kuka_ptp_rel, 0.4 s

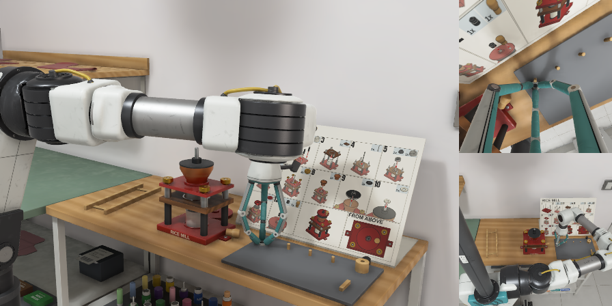R joints 100 84 -102 106 -91 84 -3, 426 -422 21, 0 0 -100, -90 -43 0, 11, tips 0 -12 198, 10 6 198, -10 5 198. Torso joints 324. Base. Camera -531 -906 471, 83 50 -22, 52 -85 2

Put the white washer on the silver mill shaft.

PTP_REL {A1 0.91, A2 0.11, A3 0.89, A4 0.20, A5 0.55, A6 1.69, A7 0.04}
GRIP(0.0)
SET_thumb({thumb_x 0.0, thumb_y 3.5, thumb_z -0.6})
SET_index({index_x -4.0, index_y -2.7, index_z -1.5})
SET_middle({middle_x 3.8, middle_y -2.4, middle_z -1.5})
